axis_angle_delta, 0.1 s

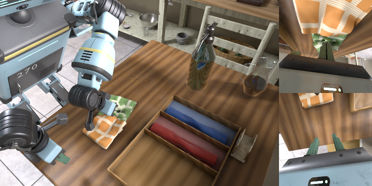R 509 -205 860, 0 26 -97, 100 2 0, 45. L 479 56 814, -7 56 -83, -99 -13 0, 2. Base. Camera 897 -307 1446, -43 56 -71, 80 60 0

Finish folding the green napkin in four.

right position: 0.0 0.0 0.0
left position: 0.1 -0.1 0.0; rotation: -0.85 -0.45 -0.29 0.1; gripper: 4.2
